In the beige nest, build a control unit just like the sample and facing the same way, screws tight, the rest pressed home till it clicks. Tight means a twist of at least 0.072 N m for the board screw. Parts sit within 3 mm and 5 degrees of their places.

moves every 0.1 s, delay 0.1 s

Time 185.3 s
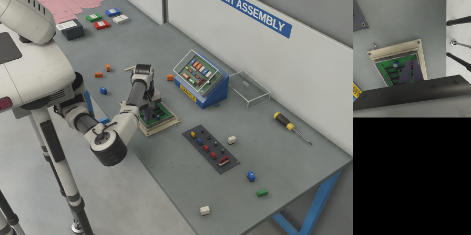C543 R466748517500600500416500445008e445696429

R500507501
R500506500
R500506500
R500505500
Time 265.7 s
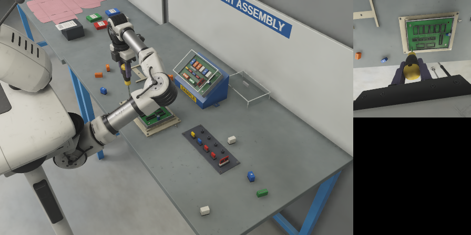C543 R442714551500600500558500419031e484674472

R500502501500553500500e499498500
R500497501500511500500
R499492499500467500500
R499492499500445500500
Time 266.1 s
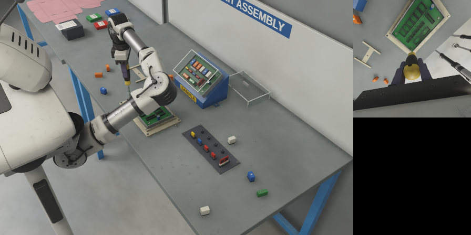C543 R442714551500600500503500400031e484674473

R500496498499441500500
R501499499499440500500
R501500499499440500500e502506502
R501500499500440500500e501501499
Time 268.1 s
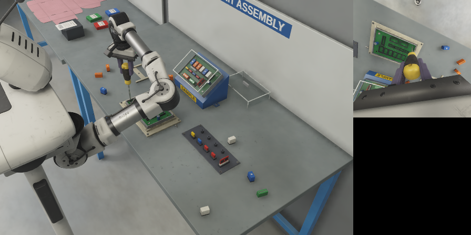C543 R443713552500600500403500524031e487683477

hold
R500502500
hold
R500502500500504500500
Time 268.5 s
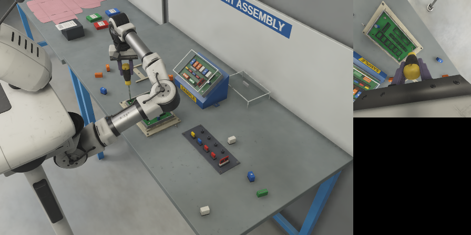C543 R443714552500600501400500493031e487685478

R501502500499525500500
R501503500500548500500
R501503498500559500500
R501503498500561500500e494477488
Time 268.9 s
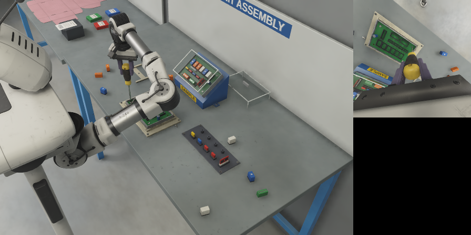C543 R443714552500600501404500527031e486682476

R501503498499561500500
R501503498499562500500e497490495
R500503498499562500500e500500499
R499503498499561500500e500500499
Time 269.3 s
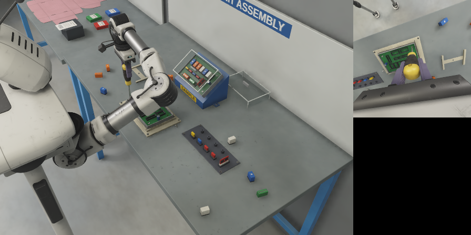C543 R444714551500600501461499592031e484674472

R499503498500561500500e500501500
R498503498500562500500e500498498
R499503498500562501500e501501500
R498503499500561501500e502504502
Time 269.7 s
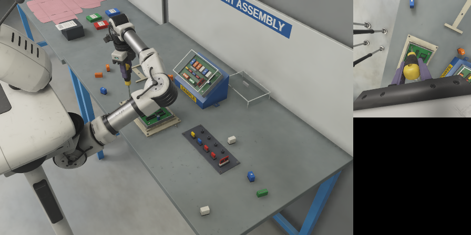C543 R444714551501600501548499588031e484673471

R498503499499561501500e500501501
R498503500500562501500e500502502
R498503500500562501500e499500501
R498503501500561501500e500501502
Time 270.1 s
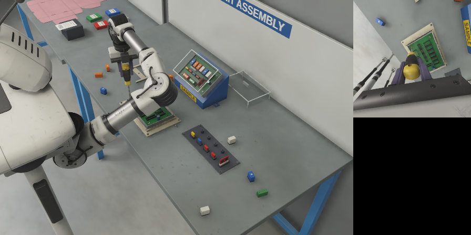C543 R443714550501600500598499517031e484673472

R498503501500561501500e501505504
R498503501500562500500e501505504
R498503502500562501500e501504503
R499503502500562501500e501503502
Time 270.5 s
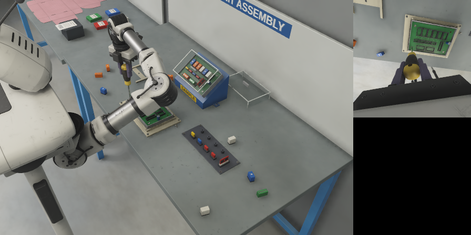C543 R442714551500600500575500434031e484674472

R500503502500561501500e500500500
R500502502500553500500e502505502
R499497501500512500500e504514507
R499492499500467500500e503512507
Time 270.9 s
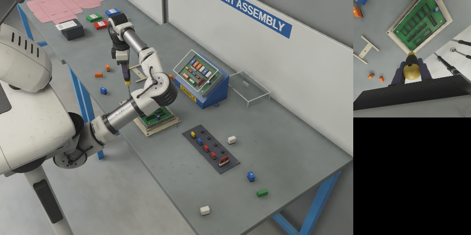C543 R442714551500600500500500400031e484675473

R500492498500445501500
R500496498500441500500
R500500499499440500500e502507503
R501500499499440500500e500500500
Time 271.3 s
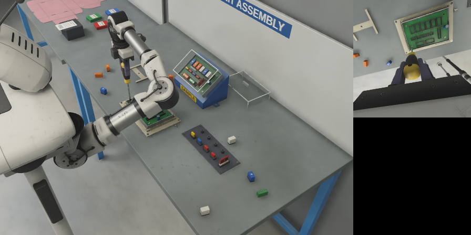C543 R442712551499600500561500421031e486681476

R501499498500440500500e500498498
R502500499500440500500e502503499
R502500500500440500500e501502500
R501500500499440500500e500499499
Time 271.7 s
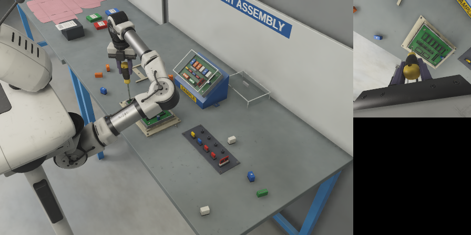C543 R443712550500600500600500498031e486682476

R502500500499440500500e500500499
R502500500500439500500e500498498
R501500501500439501500e500499499
R501499501499440500500e500498499
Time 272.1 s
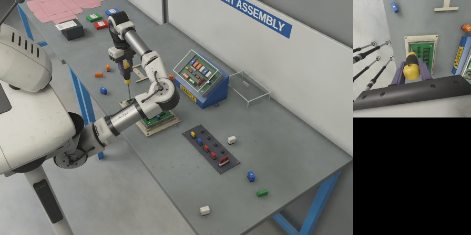C543 R443712550500600500564500577031e486682476

R501500501499440500500e500502502
R501501502500440500500e500501501
R500502502500440500500e500501500
R500502502500440500500e500501501
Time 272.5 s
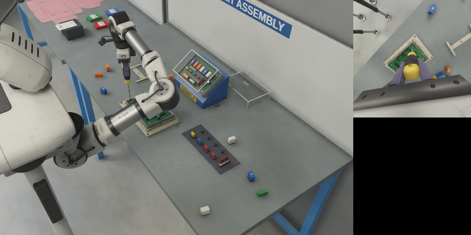C543 R444712551500600500480500598031e486682476

R499502502499440500500e500502502
R499503501499440500500e500502502
R499505501499439500500e501503501
R499506501500443500500e501502500
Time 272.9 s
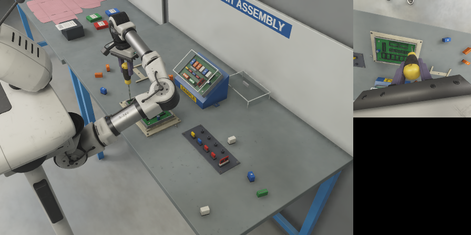C543 R443713552500600500411500545031e486682477

R499504500500465500500e500500500
R500502500499488500500
R500502500499498500500
hold
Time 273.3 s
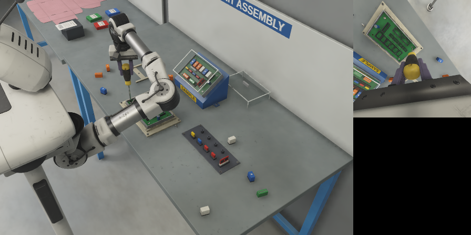C543 R443714552500600501400500493031e487683477

R500502500500504500500
R501503500500525500500
R501503499500548500500
R502503499500559500500
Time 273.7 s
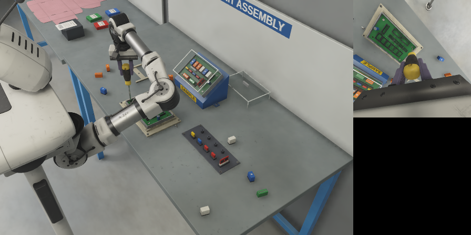C543 R443714552500600501400500507031e486681476

R501503498500561500500
R501503498500562500500e497489494
R500503498500562500500e499496497
R500503498499562500500e500499499
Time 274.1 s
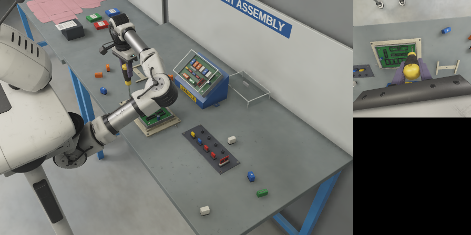C543 R444714551500600501442499581031e485674472

R500503498499561500500e501502500
R499503498500561500500e500499498
R499503498500562500500e500500499
R498503498500562500500e500499499
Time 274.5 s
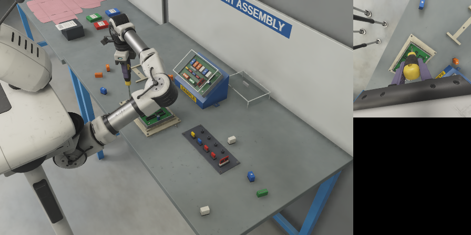C543 R444714551501600501527499596031e484674472

R498503499500561500500e501501500
R498503499500561501500e500501501
R498503500500562501500e500501500
R498503500500562501500e501504502
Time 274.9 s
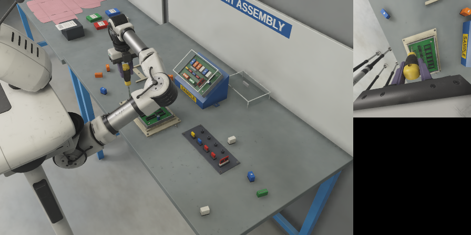C543 R443714550501600500592499539031e484673471

R498503501500561501500e501502502
R498503501500561501500e500501502
R498503501500562500500e501505503
R498503502500562500500e500502502
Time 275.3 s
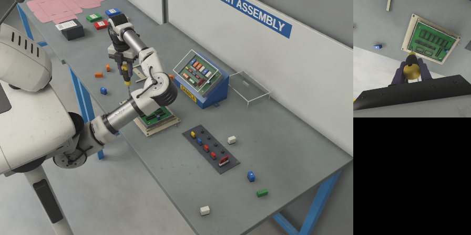C543 R442714551500600500588500452031e484673472

R499503502500561501500e501502502
R500503502500561501500e502506503
R500502502500554500500e502504501
R500497501500512500500
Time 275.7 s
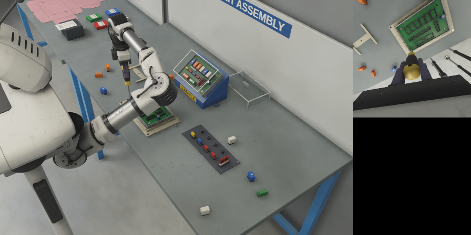C543 R442714551500600500518500402031e484674473

R499492499500467500500
R499492498500445501500e504513505
R500497498499441500500
R501499499499440500500
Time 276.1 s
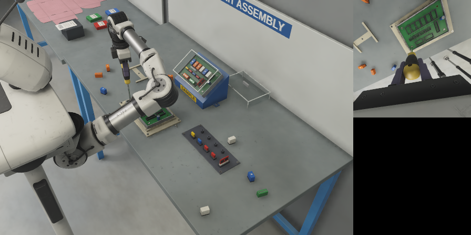C543 R442712551500600500542500409031e485678475

R501500499500440500500e503508502
R502500499500440500500e501500497
R501499498500440500500e500499498
R501500499499440500500e500497497
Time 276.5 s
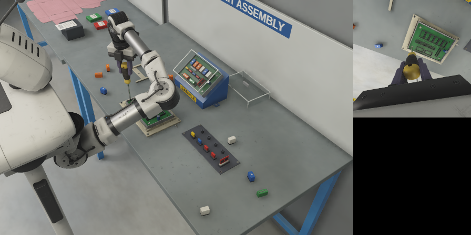C543 R443712550500600500597500476031e486682476

R502500500499439500500e501500499
R502500500499439500500e500498498
R502500501500440501500e501503500
R502499501500440501500e500501500
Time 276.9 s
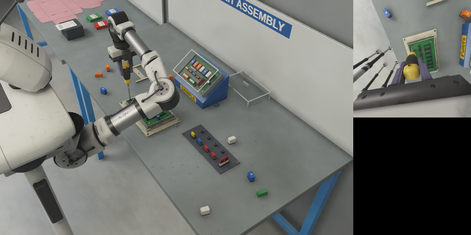C543 R443712550501600500579500561031e486681476

R501500501499440500500e500501501
R500501501499440499500e499499501
R500501502500440500500e499497499
R500502502500440501500e501502500
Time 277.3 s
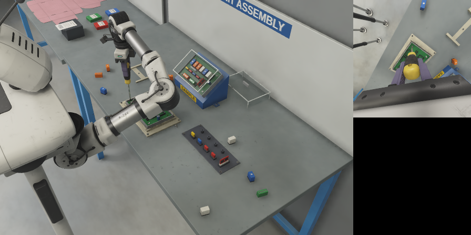C543 R444712551501600500502500600031e486682476

R500502502499440500500e501502501
R500502502499439500500e500503503
R499502501500439500500e500501501
R499504501500440500500e501504501
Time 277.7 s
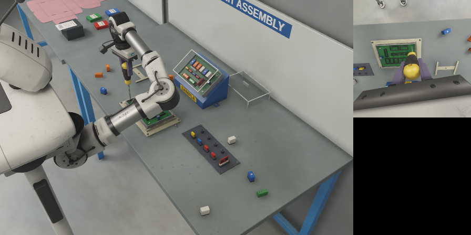C543 R444713552500600500423500564031e486682477

R499506501500444500500e502510505
R499505501499465500500
R499502500499487499500
hold
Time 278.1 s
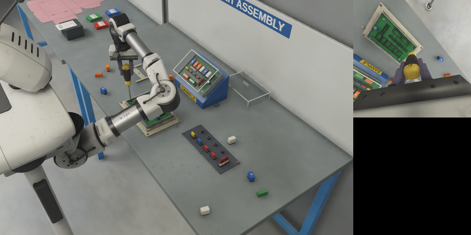C543 R443714552500600501400500495031e487685478

R500502500500500500500
R501502500500505500500
R501503500500526500500
R501503499500548500500
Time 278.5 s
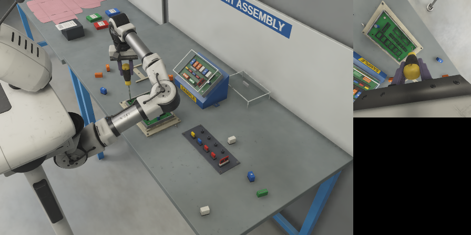C543 R443714552500600501400500495031e487685478

R502503499500559500500
R502503498500561500500
R501503498499561500500
R500503498499561500500e496487494
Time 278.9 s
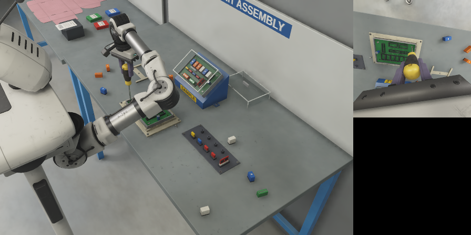C543 R444714552500600501425499566031e486678474

R500503497499562500500e497492496
R500503497500562500500e500499498
R499503497500561500500e501502500
R499503498499561500500e500499500
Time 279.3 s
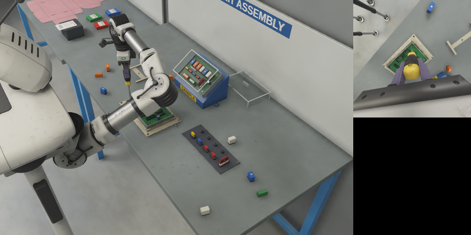C543 R444714551501600501505499600031e485674472

R498503498499562501500e500500501
R498503498499562501500e499498499
R498503499499562501500e500501501
R498503499499562501500e501505503
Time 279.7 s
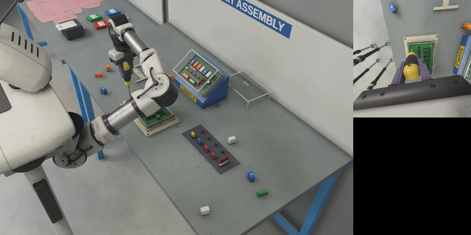C543 R443714550501600501581499558031e484673471

R497503500499561501500e500501502
R497503500500561501500e500502502
R498503501500561501500e501504503
R498503501500562501500e501504503
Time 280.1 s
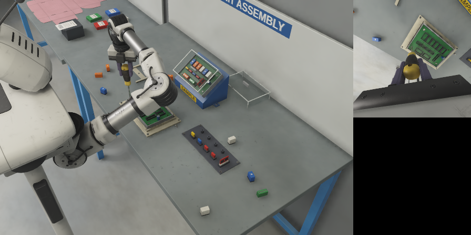C543 R443714550501600500596499473031e484674472

R498503502500562501500e501503503
R499503502500561501500e499499501
R500503502500561501500e500502501
R500502502500554501500e500500500
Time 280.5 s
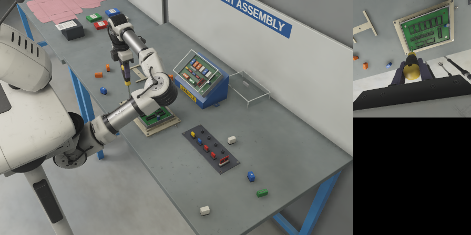C543 R442714551500600500539500408031e484674473

R500497501500512500500
R499492499500467500500
R499493498500445500500
R500497498499441500500e505516507
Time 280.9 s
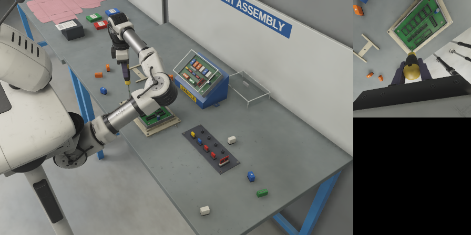C543 R442713551500600500521500402031e484675474

R501499498499440500500
R501499498499440500500e502507502
R501500499500440500500e501505502
R502500499500440500500e500500500
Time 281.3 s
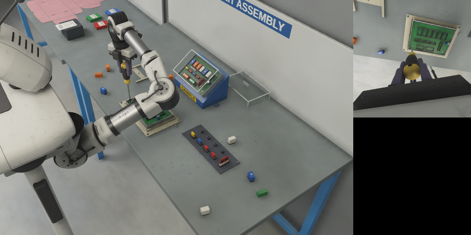C543 R442712550500600500589500455031e486681476

R502500500499440500500e501501499
R502500500499440500500e500498498
R501500500500439501500e500498498
R502500500500440501500e500500500
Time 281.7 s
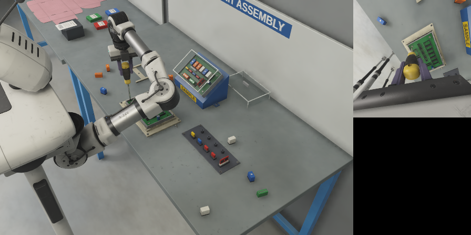C543 R443712550500600500591500541031e486682476

R502500501500440500500e499497499
R501500502500440500500e500502502
R501500501499440500500e500501501
R501501502499439500500e500502502
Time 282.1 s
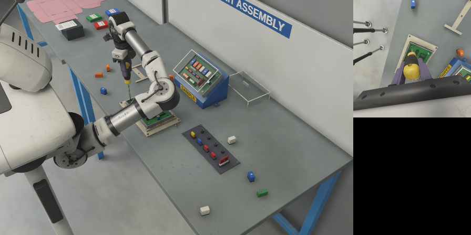C543 R444712551500600500525500597031e487682476

R500501502500439500500e499498500
R499502502500440500500e500502502
R499502501500440500500e500501501
R499503502499440500500e500501501
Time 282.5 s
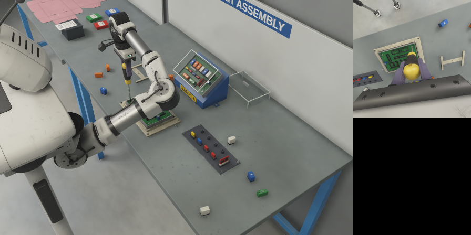C543 R444713551500600500439500579031e486682476

R499505501499440500500e500500500
R499506501500444500500e502507502
R499504500500465500500
R500503500500487500500
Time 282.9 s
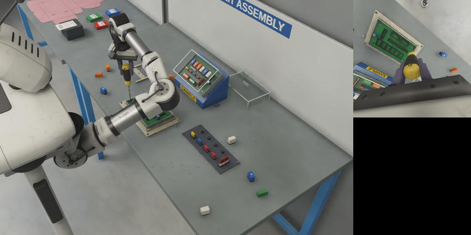C543 R443714552500600501400500504031e487683477

hold
hold
R501503500500525500500
R501503500500550500500
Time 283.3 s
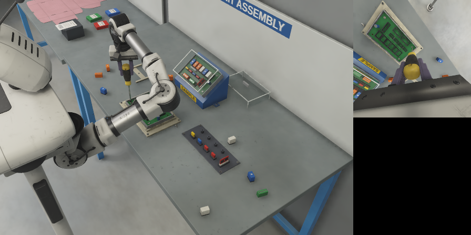C543 R443714552500600501400500492031e487684477

R502503499500560500500
R502503498500560500500
R501503498500553500500
R500503498499546500500e498493497
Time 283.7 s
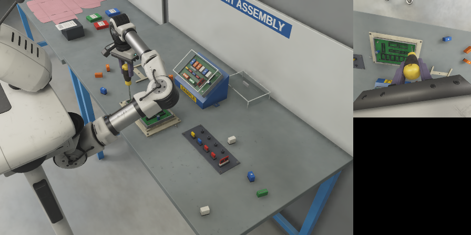C543 R444714552500600501424499565031e485677473

R500503499499542500500
R500503498499541500500e498496498
R500503498499541500500e501503501
R500503498499541500500
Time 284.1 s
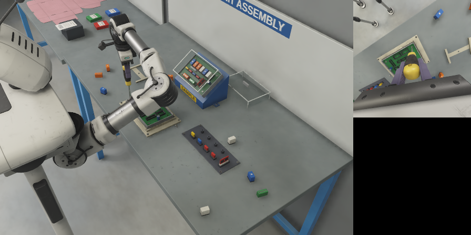C543 R444714551500600501478499598031e484674472

R499503498499541500500e501503501
R499503498499541500500e501504501
R499503498499541500500e501502501
R499503498499541500500e501502501
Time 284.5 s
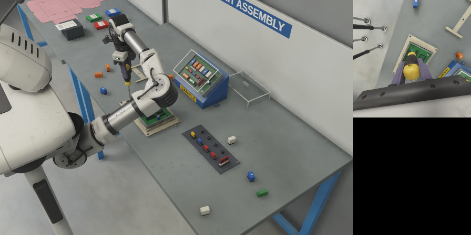C543 R444714551501600501536499593031e485675472

R499503499499541500500
R499503499499541501500e500500500
R498503499499541501500e501503501
R498503499499541500500e500500501
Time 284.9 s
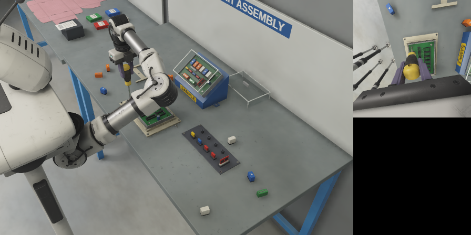C543 R443714550500600501582499557031e484674471

R498503499499541500500e501503502
R498503500500542501500
R498503500500550501500e500502502
R498503501500555501500e500500501
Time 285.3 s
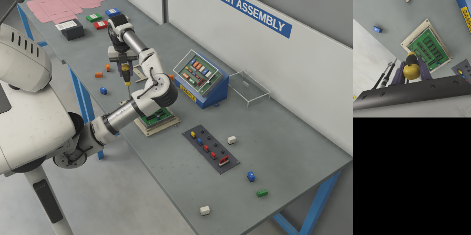C543 R443714550501600500600499501031e484673472

R498503501500545501500e501503502
R500500500500487500500e501502500
hold
hold
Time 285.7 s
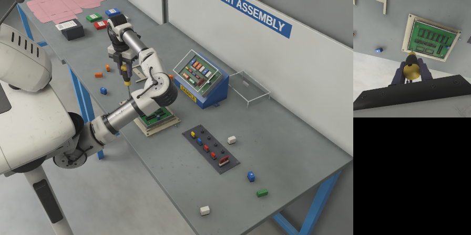C543 R442714550501600500593499464031e484674472

hold
hold
R500500500500505500500
R500500500500510500500
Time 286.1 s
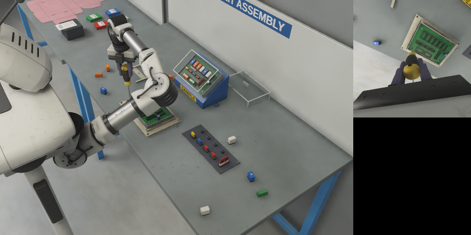C543 R442714550501600500596499473031e484674472

R500498500
R500495500
R500492501
R500491501500499500500
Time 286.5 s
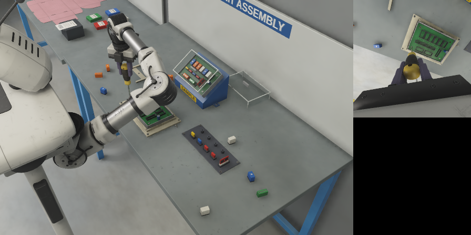C543 R442713550501600500594499465031e484672472

R501492501500492500500
R503494502500482500500
R507496505500469500500
R509497507499459500500
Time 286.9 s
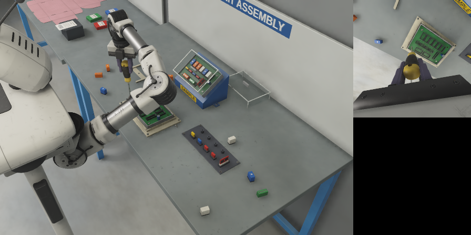C543 R443710551501600500599499484031e483673473

R510497507499453500500
R510497507500451500500
R510498507500451500500e502510506
R510498508499451500500e499503504
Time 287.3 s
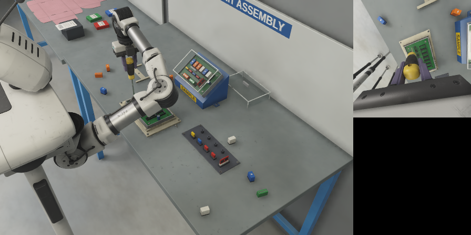C543 R448709554500600501586499551031e485680477

R510498508499451500500e499502505
R510497507499451500500e498498502
R510497507500451500500e499500503
R510498507500451500500e498499503
